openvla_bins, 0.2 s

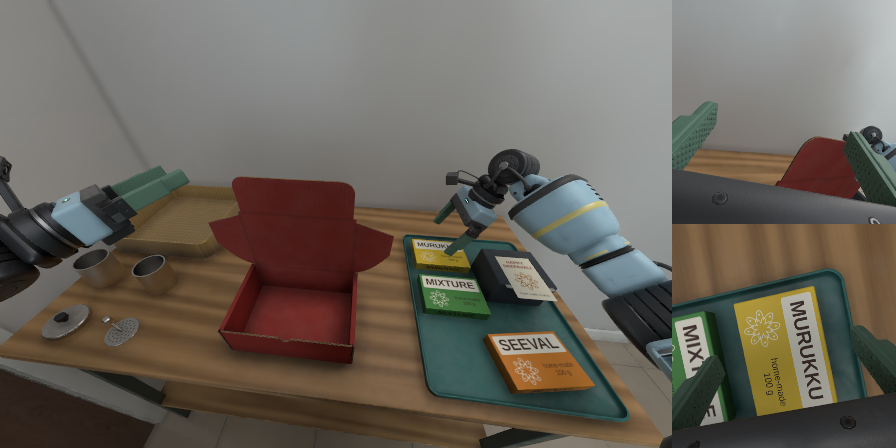R 287 27 593, -38 68 63, 11 -64 76, 110. L -265 -74 348, 61 -60 52, 74 21 -64, 110. Base. Camera 499, 0 -76 -65

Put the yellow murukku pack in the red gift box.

128 131 130 128 128 128 255 128 128 128 128 128 128 255 128 128 128
